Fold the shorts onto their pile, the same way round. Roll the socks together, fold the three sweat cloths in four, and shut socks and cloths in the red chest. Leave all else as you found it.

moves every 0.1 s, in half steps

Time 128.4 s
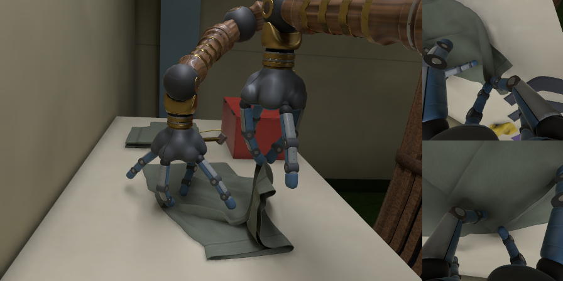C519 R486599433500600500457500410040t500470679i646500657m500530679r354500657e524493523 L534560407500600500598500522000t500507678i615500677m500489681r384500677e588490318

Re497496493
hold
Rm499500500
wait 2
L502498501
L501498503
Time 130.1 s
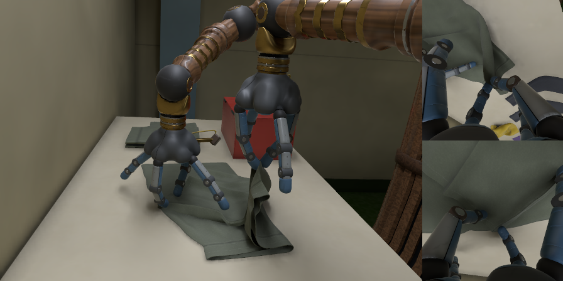C519 R482600432500600500457500410040t500470679i646500657m501530679r354500657e524493521 L531562406500600500598500522000t500507678i615500677m500489681r384500677e587491319

R486498500 L493506500
R486498500 L493506500
R484498499 L496506500
R484498499 L496506500
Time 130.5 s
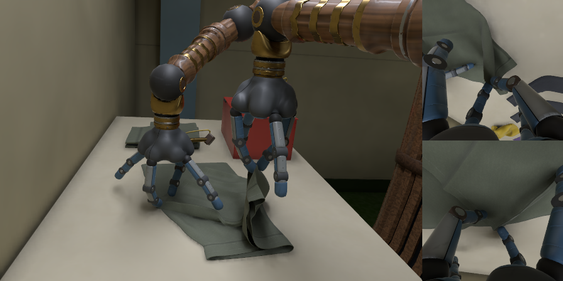C519 R478600432500600500457500410040t500470679i646500657m500530679r354500657e524493519 L530564406500600500598500522000t500507678i615500677m500489681r384500677e587491319

R485498497 L496504500
R487498499 L496504500
hold
L502500501
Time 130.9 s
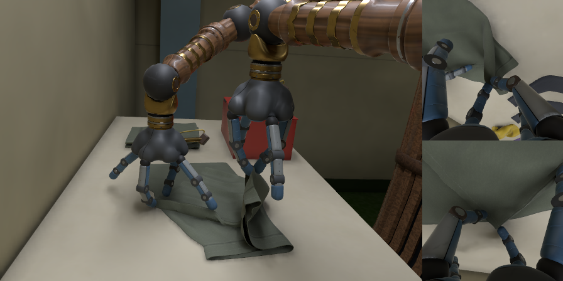C519 R475600431500600500457500410040t500470679i646500657m500530679r354500657e523493517 L528565406500600500598500522000t500507678i615500677m500489681r384500677e587492320

R502498501
hold
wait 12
R503494499
R503492495
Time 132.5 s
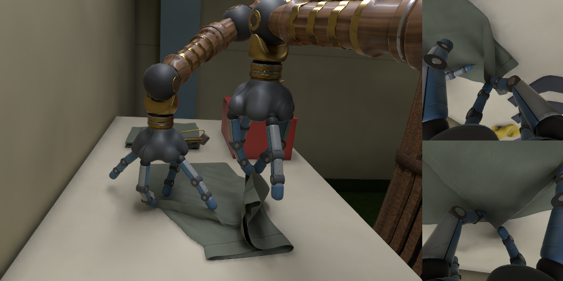C519 R475599431500600500457500410040t500470679i646500657m500530679r354500657e523492517 L528565406500600500598500522000t500507678i615500677m500489681r384500677e587492320

R504490493
R504490493e498492489
R505492492
R508498491
